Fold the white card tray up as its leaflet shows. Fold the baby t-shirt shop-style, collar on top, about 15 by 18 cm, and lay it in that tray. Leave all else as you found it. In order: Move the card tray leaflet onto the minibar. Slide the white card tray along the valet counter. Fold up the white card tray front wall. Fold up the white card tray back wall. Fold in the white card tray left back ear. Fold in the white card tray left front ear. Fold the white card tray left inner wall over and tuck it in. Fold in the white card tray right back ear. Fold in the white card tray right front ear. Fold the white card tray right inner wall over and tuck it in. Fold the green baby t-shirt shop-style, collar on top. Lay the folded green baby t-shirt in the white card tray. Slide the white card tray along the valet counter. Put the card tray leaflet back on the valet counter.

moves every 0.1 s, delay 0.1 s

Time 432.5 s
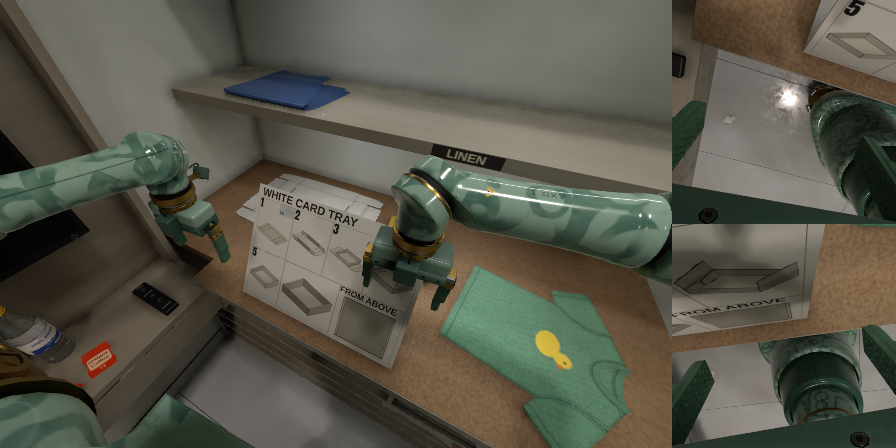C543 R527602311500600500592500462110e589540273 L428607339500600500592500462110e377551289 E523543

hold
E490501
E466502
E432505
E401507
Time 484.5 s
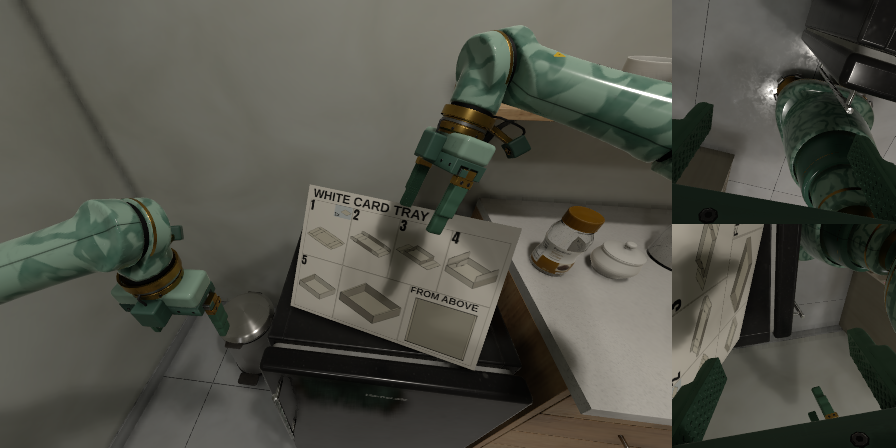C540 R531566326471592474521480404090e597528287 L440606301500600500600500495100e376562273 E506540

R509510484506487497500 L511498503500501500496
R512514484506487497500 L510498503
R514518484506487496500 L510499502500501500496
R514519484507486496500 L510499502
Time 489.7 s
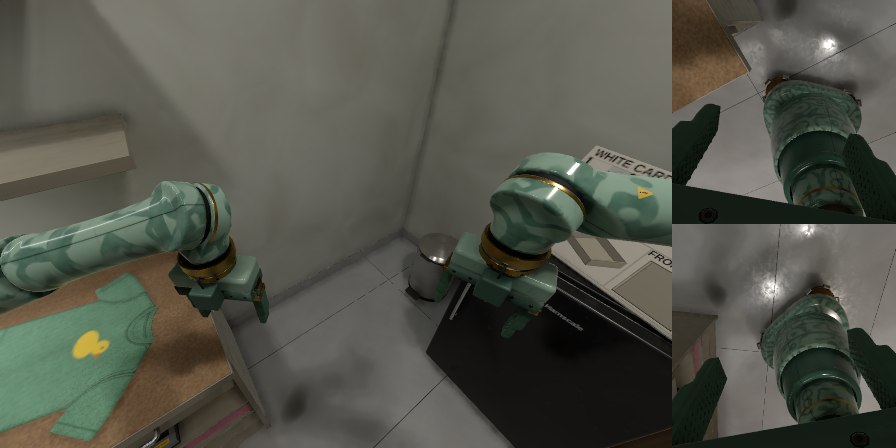C540 R551594302499600500582501442090e618534271 L457604306500600500600500491091e389564287 E506540

B482537541
L500500499 B480540544
B479542546
B477545548
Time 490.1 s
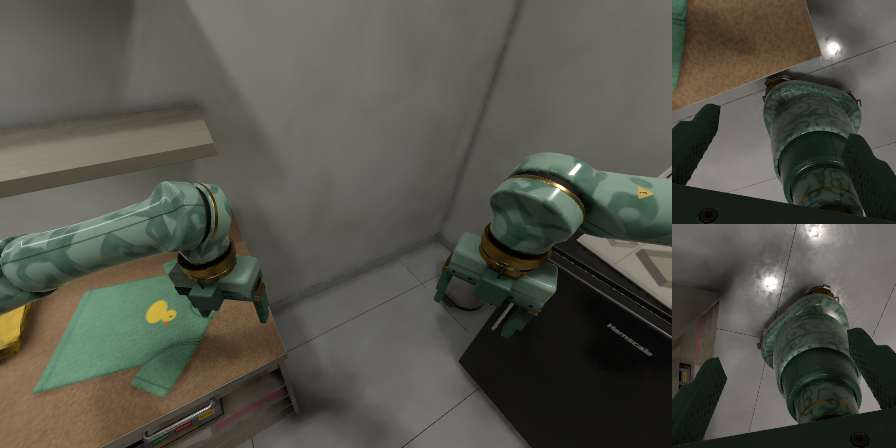C540 R551594302499600500582500442090e617534271 L457604306500600500600500491091e389564287 E506540

B477545549
B477546551
B476547552
B476548552
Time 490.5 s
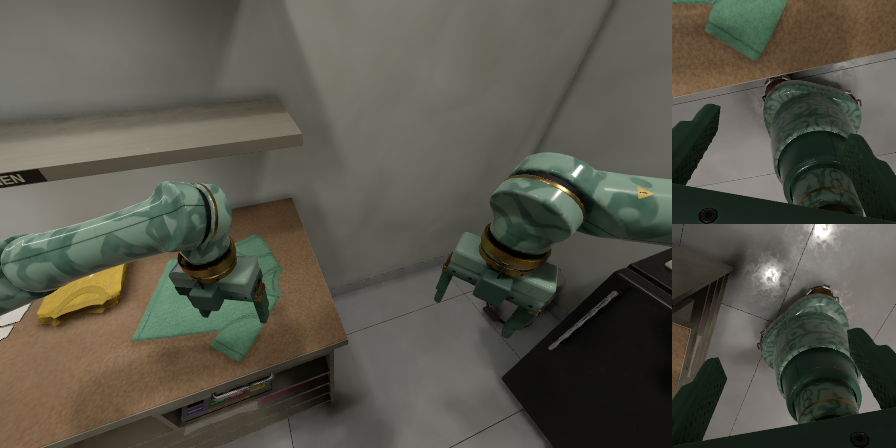C540 R551594302499600500582500442090e617534271 L457604306500600500600500491091e389564287 E506540

B476547552
B477546551
B477545550
B478544548
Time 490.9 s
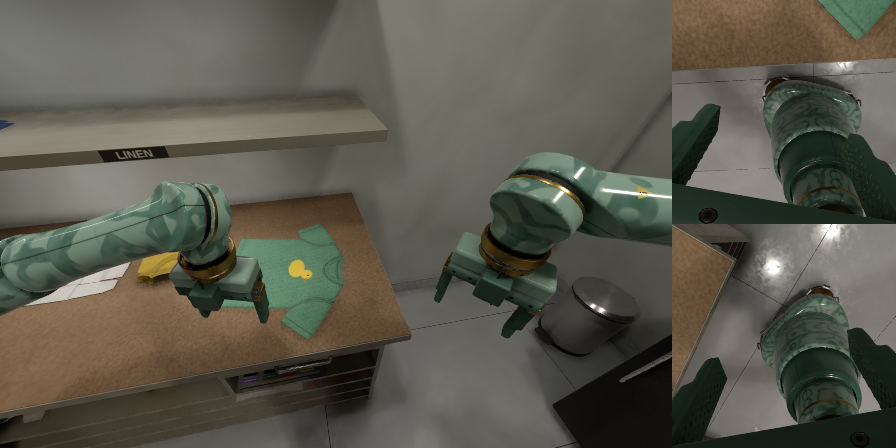C540 R552594302500600500582500442090e618534271 L457604306500600500600500491091e389564287 E506540

B479543546
B480540544
B481537541
B483535538
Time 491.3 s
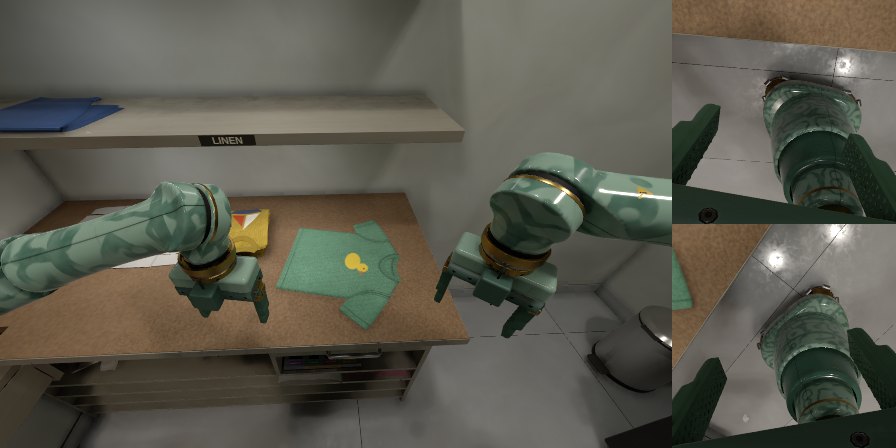C540 R552594302500600500582500442090e618534271 L457604306500600500600500491091e389564287 E506540

B485532534
B486528531
B488524526
B491520522
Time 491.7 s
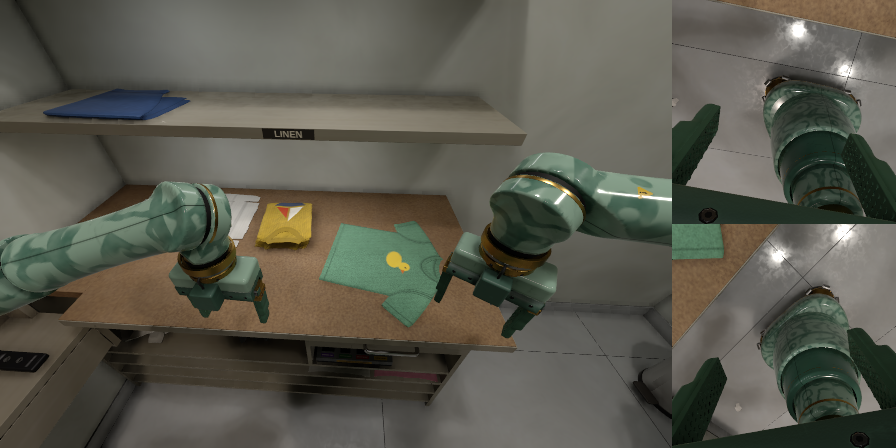C540 R552594302500600500582500442090e618534271 L457604306500600500600500491091e389564287 E506540

B493516517
B494512513
B496507508
B499504503
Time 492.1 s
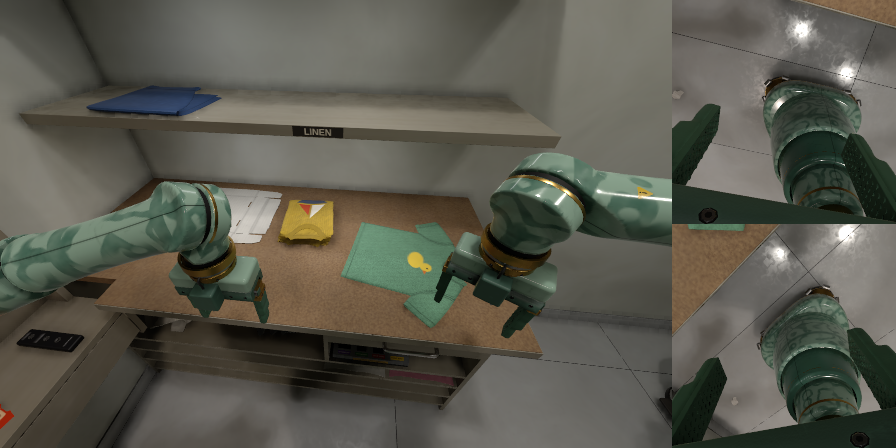C540 R552594302500600500582500442090e618534271 L457604306500600500600500491091e389564287 E506540

B503506500
B508513500
B512523500
B517532500
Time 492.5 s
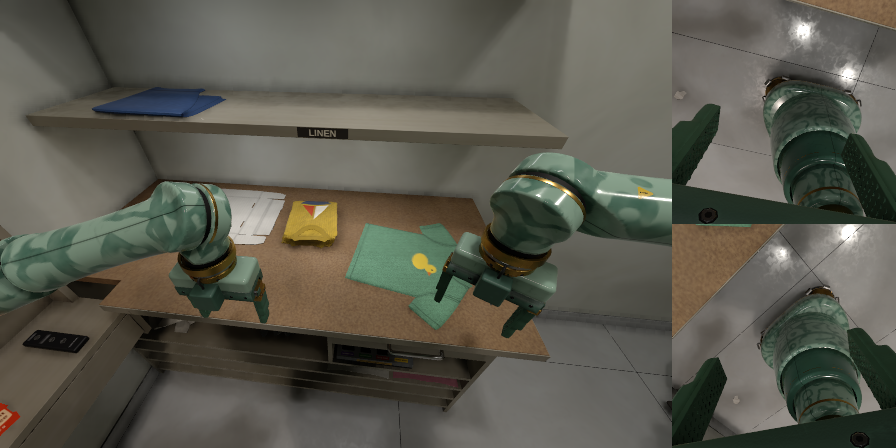C540 R551594302499600500582501442090e617534271 L456604306500600500600500491091e388564287 E506540

R497499500500500499500 B521539500
B524545500
B525548499
B526549499
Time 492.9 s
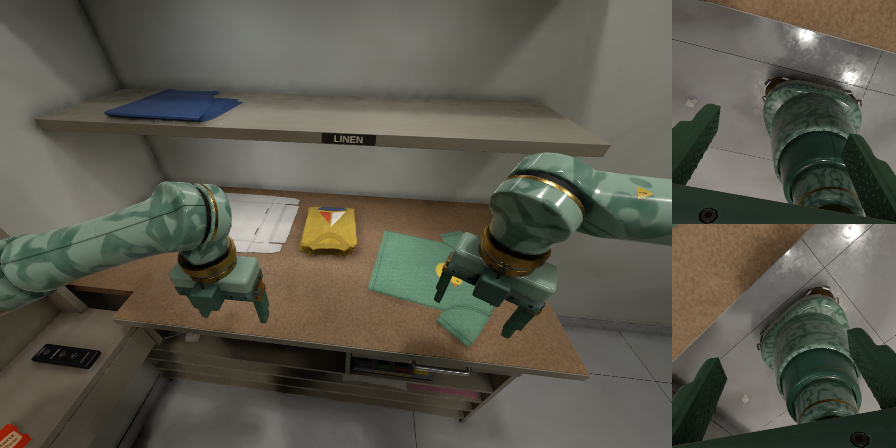C540 R551594302500600500582500442090e617534271 L457604306500600500600500491091e389564287 E506540

B526549500
B525546500
B523541500
B519535500
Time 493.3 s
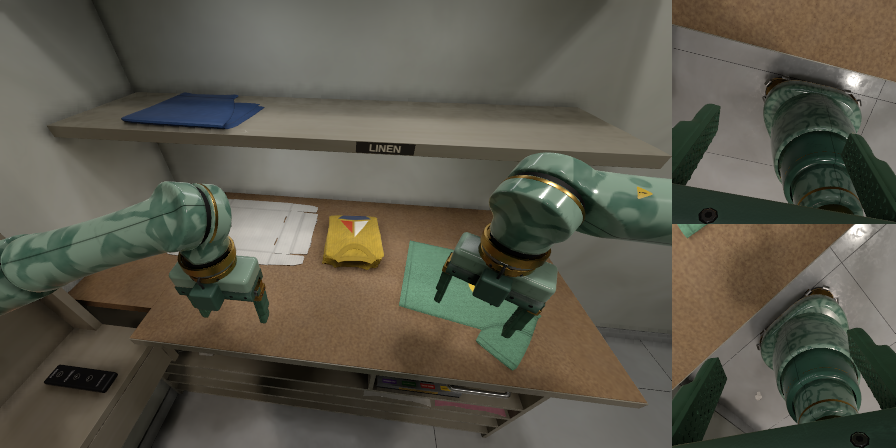C540 R552594302500600500582500442090e618534271 L457604306500600500600500491091e390564287 E506540

B514528500
B509518500
B505508500
hold
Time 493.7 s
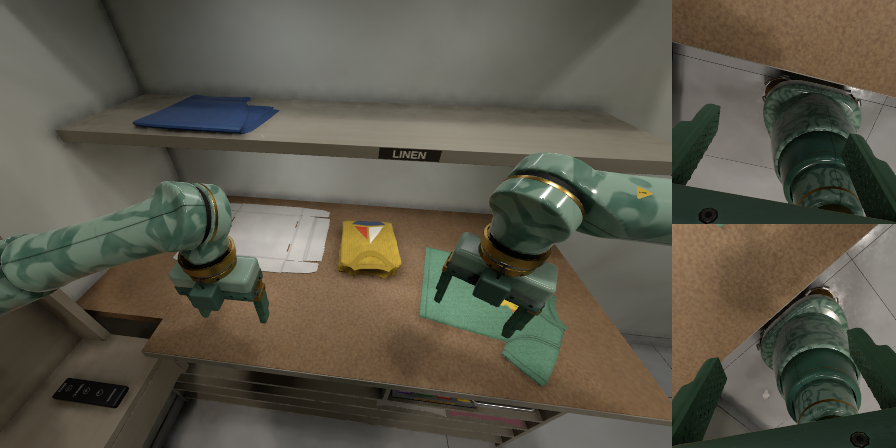C540 R552594302500600500582500442090e618534271 L457604306500600500600500491091e390564287 E506540

hold
hold
hold
hold
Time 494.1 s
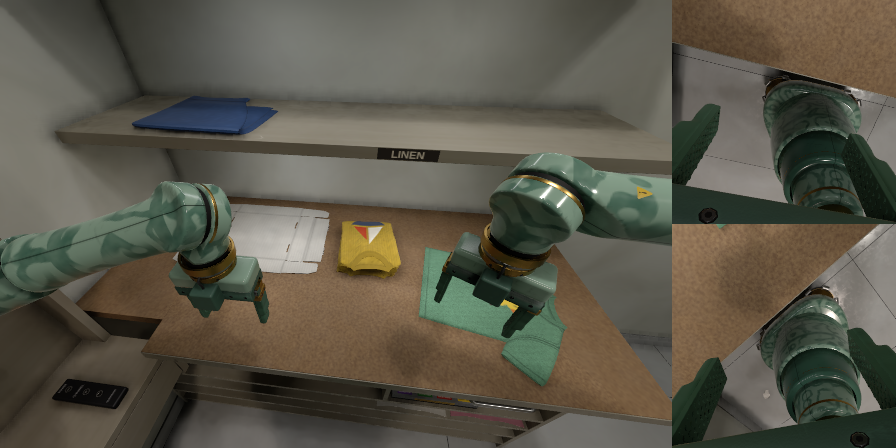C540 R552594302500600500582500442090e618534271 L457604306500600500600500491091e389564287 E506540

hold
hold
hold
hold
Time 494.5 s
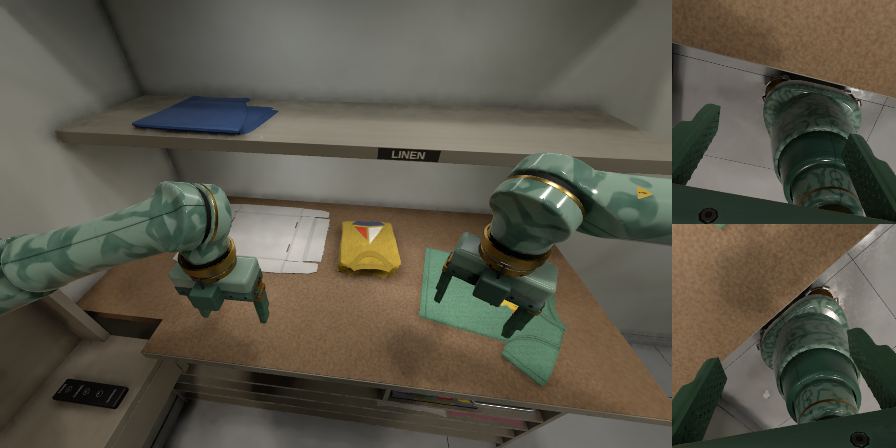C540 R551594302500600500582500442090e618534271 L457604306500600500600500491091e389564287 E506540

R500501500 L500501500
R500506500e500505501 L500506500e497492503
R500513500e501513503 L500513499e494490506
R500520500e502521504 L500519500e495497507
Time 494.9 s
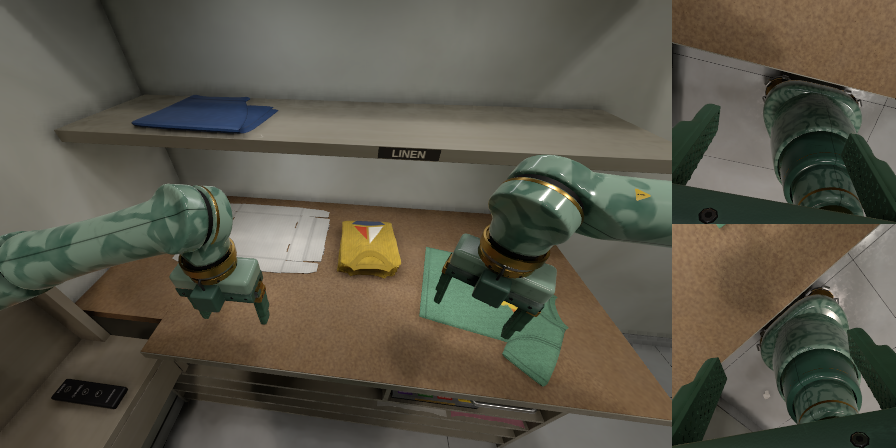C540 R551594301500600500582500442090e618534271 L457604305500600500600500491091e388559288 E506540

R500525500e502524505 L500525501499500500500e496505506
R500526500499500500500e502524505 L500526500e497509505
R500523499e502522505 L499523499e498511505
R500521499e502522505 L499521499e498513506
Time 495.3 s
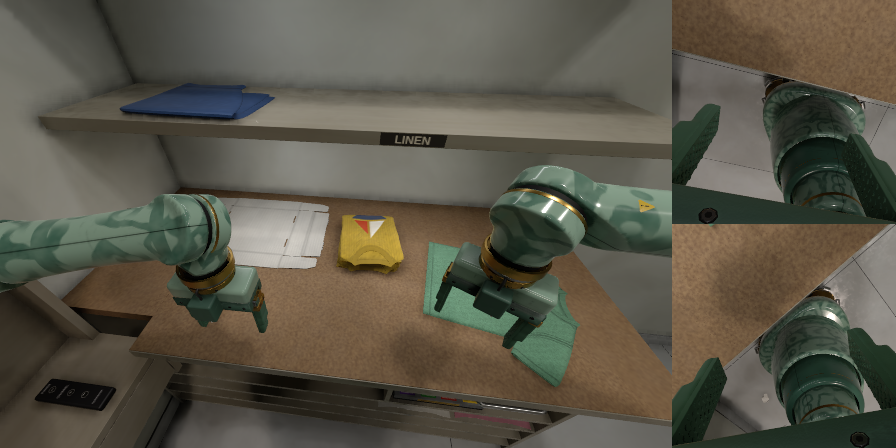C540 R551596298500600499582500442090e618535270 L456606302500600500600500491091e386553287 E506540

R500522500e502523505 L500521500e499515506
R500520501e502522505 L500520500e499514506
R500519500e502522505 L500520500e499513506
R499518499e502521505 L500519499e499513506
